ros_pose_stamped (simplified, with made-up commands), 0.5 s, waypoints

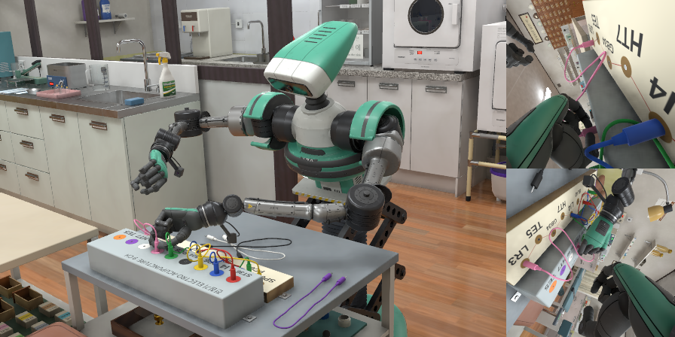R 646 -231 175, 89 -17 -43, 18 98 -1, 12, tips 17 28 106, 18 66 107, 7 43 74, -10 40 66, -22 39 59. L 740 -55 87, 92 -4 -39, 1 100 -9, 0, tips 16 -37 106, 18 -57 108, 7 -45 63, -10 -43 56, -22 -42 51. Base. Camera 1573 1043 676, -71 -64 -28, -66 75 -5
right_pose: {position: {x: 0.6463, y: -0.2308, z: 0.1753}, orientation: {x: 0.074, y: 0.841, z: -0.055, w: 0.533}}
right_gripper: {position: 0.0117}
right_thumb: {thumb_x: 0.0171, thumb_y: 0.0279, thumb_z: 0.1062}
right_index: {index_x: 0.0179, index_y: 0.0658, index_z: 0.1074}
right_middle: {middle_x: 0.0065, middle_y: 0.0433, middle_z: 0.0742}
right_ring: {ring_x: -0.0100, ring_y: 0.0404, ring_z: 0.0664}
right_little: {little_x: -0.0217, little_y: 0.0389, little_z: 0.0592}
left_pose: {position: {x: 0.7401, y: -0.0546, z: 0.0874}, orientation: {x: -0.020, y: 0.833, z: -0.040, w: 0.551}}
left_gripper: {position: 0.0000}
left_thumb: {thumb_x: 0.0158, thumb_y: -0.0367, thumb_z: 0.1058}
left_index: {index_x: 0.0184, index_y: -0.0566, index_z: 0.1082}
left_middle: {middle_x: 0.0067, middle_y: -0.0447, middle_z: 0.0629}
left_ring: {ring_x: -0.0100, ring_y: -0.0431, ring_z: 0.0559}
left_little: {little_x: -0.0217, little_y: -0.0420, little_z: 0.0511}
base: {forward: 0.0000, left: 0.0000, turn_left: 0.000}

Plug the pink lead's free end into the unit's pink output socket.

right_pose: {position: {x: 0.6463, y: -0.2307, z: 0.1753}, orientation: {x: 0.074, y: 0.841, z: -0.055, w: 0.533}}
right_gripper: {position: 0.0007}
right_thumb: {thumb_x: 0.0187, thumb_y: 0.0384, thumb_z: 0.1027}
right_index: {index_x: 0.0191, index_y: 0.0557, index_z: 0.1038}
right_middle: {middle_x: 0.0066, middle_y: 0.0433, middle_z: 0.0718}
right_ring: {ring_x: -0.0100, ring_y: 0.0404, ring_z: 0.0640}
right_little: {little_x: -0.0205, little_y: 0.0398, little_z: 0.0580}
left_pose: {position: {x: 0.7409, y: -0.0527, z: 0.0867}, orientation: {x: -0.020, y: 0.833, z: -0.039, w: 0.552}}
left_gripper: {position: 0.0012}
left_thumb: {thumb_x: 0.0154, thumb_y: -0.0344, thumb_z: 0.1059}
left_index: {index_x: 0.0188, index_y: -0.0582, index_z: 0.1085}
left_middle: {middle_x: 0.0067, middle_y: -0.0446, middle_z: 0.0630}
left_ring: {ring_x: -0.0101, ring_y: -0.0432, ring_z: 0.0557}
left_little: {little_x: -0.0220, little_y: -0.0419, little_z: 0.0515}
